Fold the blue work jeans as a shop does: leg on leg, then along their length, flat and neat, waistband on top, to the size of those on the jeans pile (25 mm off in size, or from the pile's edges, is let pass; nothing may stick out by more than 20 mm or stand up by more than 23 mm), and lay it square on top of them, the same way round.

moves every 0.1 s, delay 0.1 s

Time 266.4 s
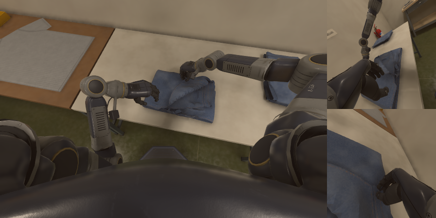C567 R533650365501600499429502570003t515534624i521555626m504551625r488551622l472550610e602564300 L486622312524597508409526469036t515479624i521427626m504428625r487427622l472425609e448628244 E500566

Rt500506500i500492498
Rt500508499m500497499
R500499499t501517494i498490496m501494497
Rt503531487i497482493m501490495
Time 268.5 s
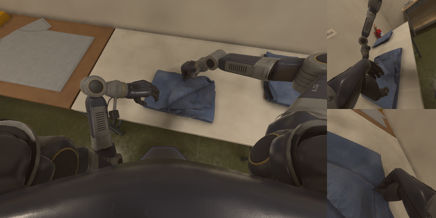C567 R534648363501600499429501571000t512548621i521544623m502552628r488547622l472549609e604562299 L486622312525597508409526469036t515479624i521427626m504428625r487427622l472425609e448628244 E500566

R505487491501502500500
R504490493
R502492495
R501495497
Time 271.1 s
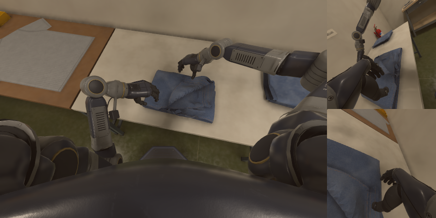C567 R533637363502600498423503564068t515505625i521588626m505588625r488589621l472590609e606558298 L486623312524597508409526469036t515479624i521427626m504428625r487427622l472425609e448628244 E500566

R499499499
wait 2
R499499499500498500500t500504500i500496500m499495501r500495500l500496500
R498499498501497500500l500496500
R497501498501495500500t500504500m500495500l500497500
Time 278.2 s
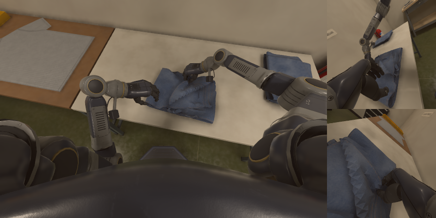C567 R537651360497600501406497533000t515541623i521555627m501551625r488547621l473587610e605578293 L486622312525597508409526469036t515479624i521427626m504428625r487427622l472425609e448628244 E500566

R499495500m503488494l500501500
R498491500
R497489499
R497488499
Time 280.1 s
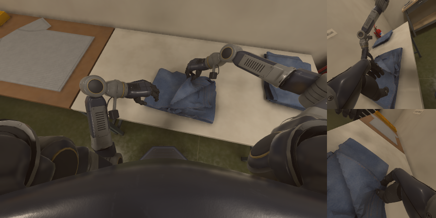C567 R540638356496600502411496546000t519540623i521555627m509552627r488547621l472588610e613569287 L486622312525597508409526469036t515479624i521427626m504428625r487427622l472425609e448628244 E500566

R510489485501513501500
R510490485501513502500e512480484
R509491485501513502500
R509492485501513501500
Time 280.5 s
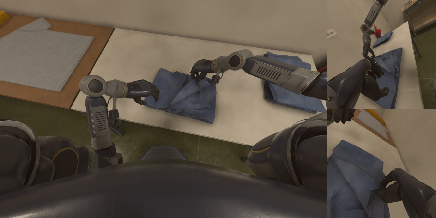C567 R544633350495600505422493563000t519540623i521555627m509553627r488547621l472588610e619560280 L486622312524597508409526469036t515479624i521427626m504428625r487427622l472425609e448628245 E500566

R509493486501513501500
R507495487501512501500
R505497488500510501500
R504498491500507501500
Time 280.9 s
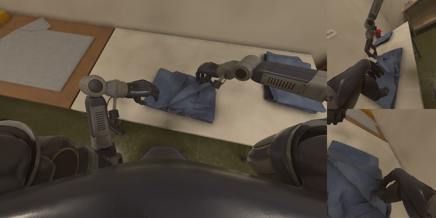C567 R548631345494600508436490576000t518541623i521555627m509553627r488547621l472588610e623552273 L486622312524597508409526469036t515479624i521427626m504428625r487427622l472425609e448628245 E500566

R502499494500504501500
R500499497500502501500
hold
hold
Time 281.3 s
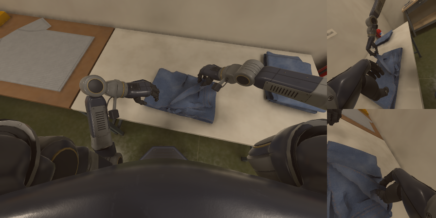C567 R550630342493599508442489581000t518541623i521555627m509553627r488547621l472588610e624554269 L486622312524597508409526469036t515479624i521427626m504428625r487427622l472425609e448628245 E500566

hold
hold
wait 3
R501500497501502500500
R503501494502503500500
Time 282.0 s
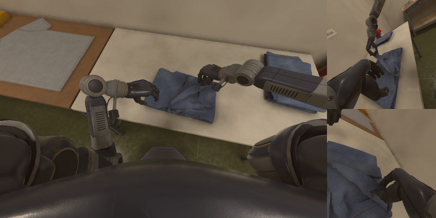C567 R550630342493599509442489581000t518541623i521555627m509553627r488547621l472588610e624554269 L486622312524597508409526469036t515479624i521427626m504428625r487427622l472425609e448628245 E500566

R506502490503505501500
R509504487503507502500
R510506485504509502500
R511508484505510502500
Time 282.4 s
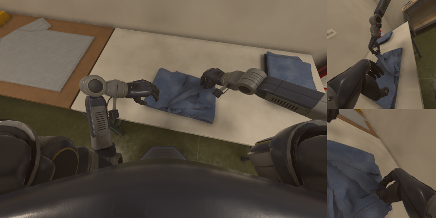C567 R553632338492599514450484585000t518541623i521555627m509553627r488547621l472588610e626562260 L486622312524597508409526469036t515479624i521427626m504428625r487427622l472425609e448628245 E500566

R511509484505510502500
R511509484505510502500
R511510483505510502500
R510511483505510502500
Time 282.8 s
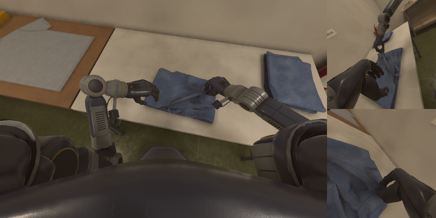C567 R559636332492597523465476590000t518541623i521555627m509553627r488547621l472588610e624579241 L486622312524597508409526469036t515479624i521427626m504428625r487427622l472425609e448628245 E500566

R510512484506510501500e479523458
R509513485506510501500e488506470
R508513486505509501500e500490486
R507512488505507501500e507484497
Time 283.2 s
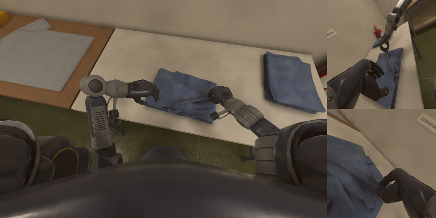C567 R564643325494594533481466592000t518541623i521555627m509553627r488547621l472588610e617587222 L486622312525597508409526469036t515479624i521427626m504428625r487427622l472425609e448628245 E500566

R505509491504505501500e507487501
R503505494502503501500e504493502
Re502496501
hold
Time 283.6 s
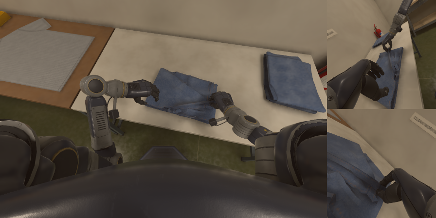C567 R565645323494593537486463592000t517541623i521555627m509553627r488547621l472588610e618583222 L486622312524597508409526468036t515479624i521427626m504428625r487427622l472425609e448628245 E500566

hold
hold
hold
Re503497504
Re508491510
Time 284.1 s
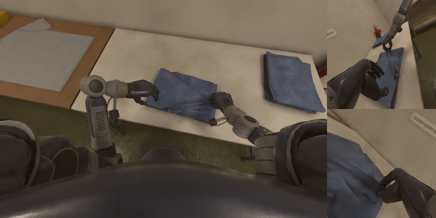C567 R565646323495593537486463592000t517541623i521555627m509553627r488547621l472588610e618583222 L486622312524597508409526469036t515479624i521427626m504428625r487427622l472425609e448628245 E500566

Re510487515
Re510485517
R500500499500501500500t502531484i498477490r500501501e509486519
R500501498497502499500t500516492i500490495m496497496r499508501l500497500
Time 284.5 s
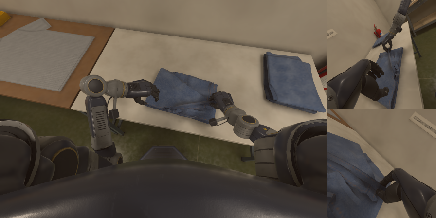C567 R565645323495593537486463592000t517541623i521555627m509553627r488547621l472588610e622578228 L486622312524597508409526469036t515479624i521427626m504428625r487427622l472425609e448628245 E500566

R499502497495503499500t498493500i500509500m496511499r499518501l500492501
R499501497494503500500t497481501i499517500m496518499r499521501l501488499
R499501497494503500500t497477501i499518499m498518499r500518500l500493499
R499501497494503499500
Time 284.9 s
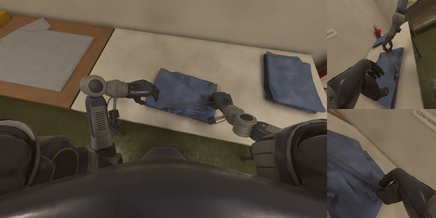C567 R565646322496595531489469594011t516536623i522562626m505562626r487562622l472579612e625573236 L486622312524597508409526468036t515479624i521427626m504428625r487427622l472425609e448628245 E500566

R499501496493503499500t500493501i500504499m500504500r501506499l500500499
R498500496492503499500t500498501
R498500497491503499500
R498500497491503500500
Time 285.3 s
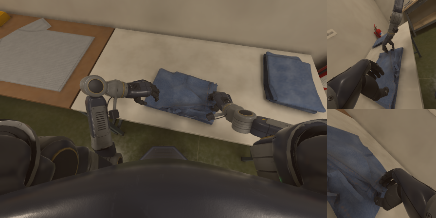C567 R565647320499598519494481598038t515520625i521573625m504573626r488573622l473575610e627567248 L486622312524597508409526469036t515479624i521427626m504428625r487427622l472425609e448628245 E500566

R498500496491503500500t500501500
R498500495490503500500
R498500495490504499500e498483528
R498500495491504499500e498482526
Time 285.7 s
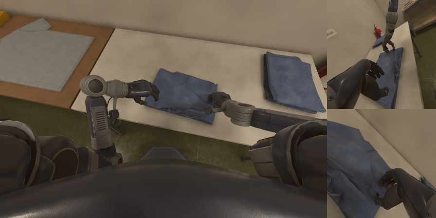C567 R565648319499600506498494600038t515520625i521573625m504573626r488573622l473575610e627562255 L486622312524597508409526469036t515479624i521427626m504428625r487427622l472425609e448628245 E500566

R498500493492503500500m499499499e497488517
R498500491495502500500e499494507
R498500490497501500500i500499500e501498500
R498500488498501500500m500499500e501502496
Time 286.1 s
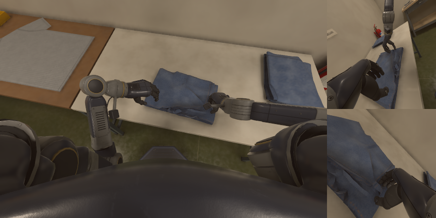C567 R564647315500600495503505600037t515520625i521573625m504573625r488573621l473575610e626556262 L486622312524597508409526468036t515479624i521427626m504428625r487427622l472425609e448628245 E500566

R497500486499502500500e501504495
R497500485499502500500
R498500485i499497499
R498500485498501500500
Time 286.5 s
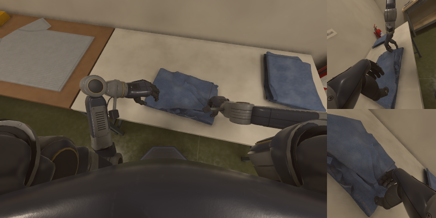C567 R563648309500600493506507600038t515520625i521574626m504573625r488573622l473575610e627558259 L486622312524597508409526469036t515479624i521427626m504428625r487427622l472425609e448628245 E500566

R498500486
R498500489499501500500i500498500
R499499491m501499500
R501495492500498500500
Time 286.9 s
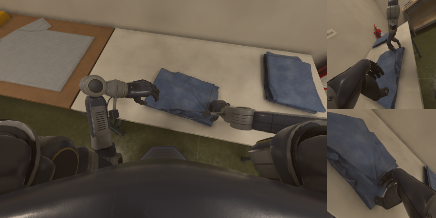C567 R563648305499600491507509599037t515520625i520572625m504572625r488573622l473575610e627559257 L486622312524597508409526469036t515479624i521427626m504428625r487427622l472425609e448628245 E500566

R505490493501495500500i500499500m501500500
R508485494501493500500m500501500
R510482494502492500500i500501500
R511483495504491500500i500502500
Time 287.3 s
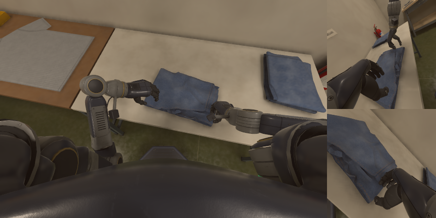C567 R565644302500600492501508600036t515520625i521571625m505572625r488573622l473575610e628552252 L486622312524597508409526469036t515479624i521427626m504428625r487427622l472425609e448628245 E500566

R512486497505490501500
R513487499506487502500
R515488501508485502500
R517489503508485503500
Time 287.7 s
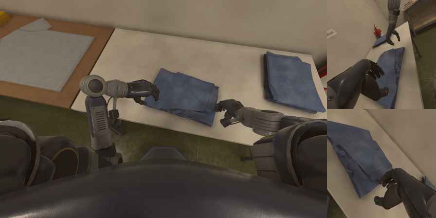C567 R571637301499600499484501599037t515520625i521572625m504573625r488573622l473575610e627538240 L486622312524597508409526469036t515479624i521427626m504428625r487427622l472425609e448628245 E500566

R519490505508486503500
R520490507508485503500
R521490508508485503500
R523491510508485502500
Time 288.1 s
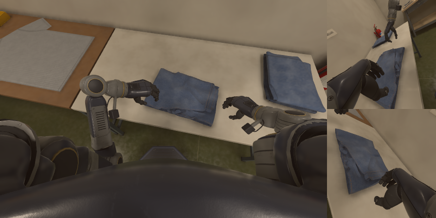C567 R579633304494599511462488592037t515520625i521572625m504573625r488573621l473575610e624532228 L486622312524597508409526469036t515479624i521427626m504428625r487427622l472425609e448628245 E500566

R519493509506488502500
R509496504503494501500
hold
hold
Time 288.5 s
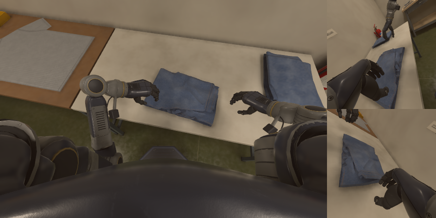C567 R587630308489598518447479583037t515520625i521572625m504573625r488573621l473575610e623534224 L486622312524597508409526468036t515479624i521427626m504428625r487427622l472425609e448628245 E500566

hold
R499499499
R500498499 L499499499
R500493500e500497498 L499493499e500493500
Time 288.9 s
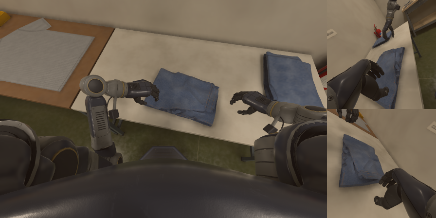C567 R587630308489598518448479583037t515520625i521572625m504573625r488573621l473575610e623534224 L486622312524597508409526469036t515479624i521427626m504428625r487427622l472425609e448628245 E500566

R499485499e501489498 L499485499e500484500
R498478498e500480499 L499478499e500479501
R498474498e499475500 L499474499e500479504
R499474499e499475500 L499475499e500479505
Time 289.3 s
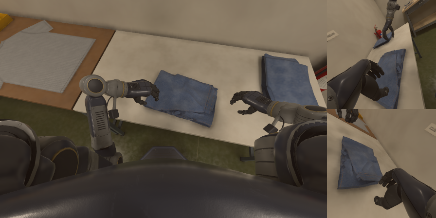C567 R587629308489598518448479583037t515520625i521572625m504573625r488573621l473575610e623534223 L485621312524597508409526469036t515479624i521427626m504428625r487427622l472425609e448628245 E500566

R499478500e500479500 L499479499e500480501
R499480500e501482500 L499481498e500480499
R499481499e501482500 L499481498e500480499
R499485498e502485501 L499485499e500480496
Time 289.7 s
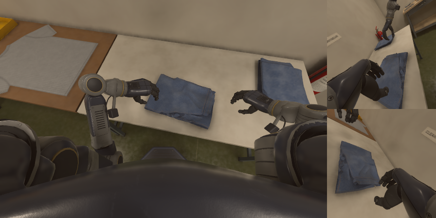C567 R587628308490598518448480583037t515520625i521572625m504573625r488573621l473575610e622533223 L486620312524597508409526468036t515479624i521427626m504428625r487427622l472425609e448628246 E500566

R499492498e502493501 L499493499e500487495
R499498499e501499501
Re500500501
hold
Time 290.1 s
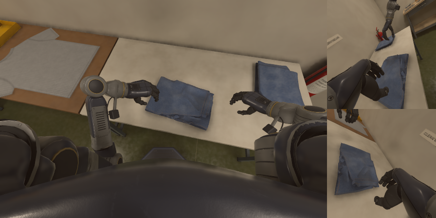C567 R587630308489598518448479583037t515520625i521572625m504573625r488573621l473575610e623535224 L486622312524597508409526469036t515479624i521427626m504428625r487427622l472425609e448628245 E500566

hold
R496499500t500497499i500503500m500503500r500503500l500503500 L498500499t500503500i500497500m500496500r500496500l500497500
R493499502500501501500t500489499i500512500m500512500r500512500l500512500 L497500500499499501500t500512500i500489500m500488500r500488500l500488500
R488499504499503501500t500485499i500515500m500515500r500514500l500514499 L495501502499497501500t500515500i500485500m500485500r500486500l500486500
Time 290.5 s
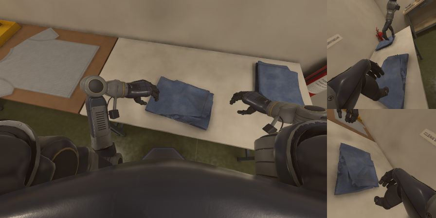C567 R586630309489598518448479583038t515520625i521573625m504573625r488574622l473575610e623535224 L485622312524597508409526469037t515479624i521427626m504427625r487427622l472424609e448628245 E500566

R484498507497505501500t500488500r500512500 L494502504499496501500r500488500
R478498510497507501500 L492504506497495501500
R473499512497508501500 L490504507497495502500l500499500
R469499512496509501500 L489505508497494503500t500501500
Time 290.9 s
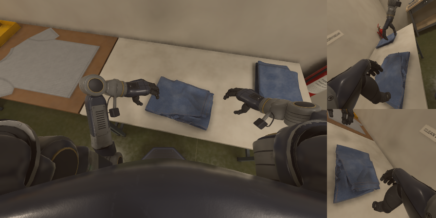C567 R580630312489598515454481587066t515506624i521587625m504587625r488588622l473589609e624534231 L483624314522597506410523463066t515493624i521412626m504413625r487412622l472410609e448628246 E500566

R468498512495510501500 L489505509496493502500
R467498511495510502500 L489505509496493502500
R467498511496510502500 L488505508497493503500
R466499510496510502500 L489506508497493503500
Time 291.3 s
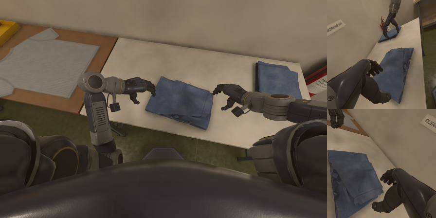C567 R564630318488599509470488595067t515505624i521588625m504588625r488589622l473589609e626534252 L478626319518598502414517452067t515494624i521412626m504412625r487411622l472410609e448628249 E500566

R467499508496510502500 L489505508496493502500
R468499507495510501500e490510546 L488505509496493502500
R467499506495510501500e488509547 L489505509497493503500
R467499505496510503500e486517541 L489506509496493503500
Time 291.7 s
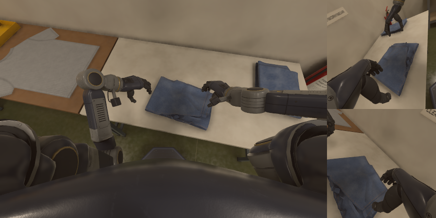C567 R552630321487599504484494598067t515505624i521588625m504588625r488589622l473589609e623538267 L474629322514599499419511443067t515494624i521412626m504412625r487411622l472410609e448628251 E500566

R467500504497510504500e486524536 L489505508496493502500
R468501503498511504500e483526536 L489505508497493502500
R468501502498511504500 L489506508497493503500
R468502501497510504500 L489505509496493503500
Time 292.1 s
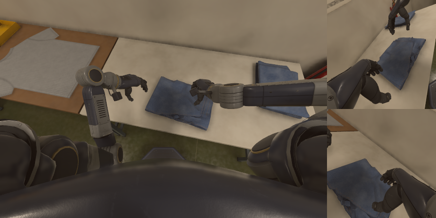C567 R537630323482598501500499600067t515505624i521588625m504588625r488589622l473589609e617547284 L469631326511599494425504434067t515494624i521412626m504412625r487411622l472410609e448627254 E500566

R468503500497510504500 L489505509496493502500
R468504499497511504500e473526529 L489506509497492502500
R468504498497511504500e470525527 L489506509497493503500
R468505497498510504500e470526523 L488505509496493503500
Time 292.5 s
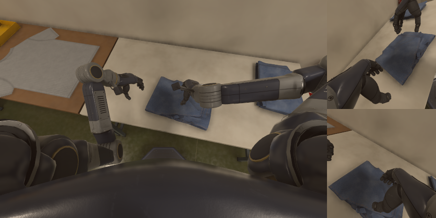C567 R521632324475597500518505598067t515505624i521588625m504588625r488589622l473589609e603562300 L464635331508599489434497425067t515494624i521412626m504412625r487411622l472410609e447627257 E500566

R469505496498510505500e468525519 L489505509496493502500
R469505495498511505500e467524517 L490505509497493502500
R469506494497511504500e466523515 L489505508497493503500
R470506494497510504500e467520512 L490505508497493503500
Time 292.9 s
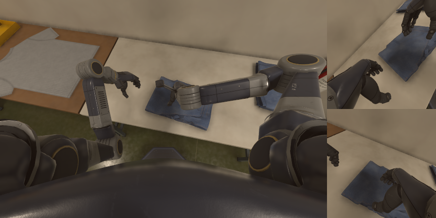C567 R509634322469595501532510594067t515505624i521588625m504588625r488589622l473589609e592570306 L459637335506599484442491419067t515494624i521412626m504412625r487411622l472410609e447626260 E500566

R473506494498509504500 L491504507497494502500
R479505494498507503500 L493504505497495502500
R484503494499505502500 L494503504498496502500
R489502495499504502500 L497501503
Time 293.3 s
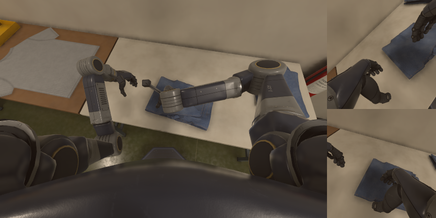C567 R497636320464593502544515589067t515505624i521588625m504588625r488589622l473589609e579579310 L455639338504598479450484415067t515494624i521412626m504412625r487411622l472410609e447625263 E500566

R493501497 L498500501500499500500
R496500498500501501500 L499500500500499500500
hold
hold
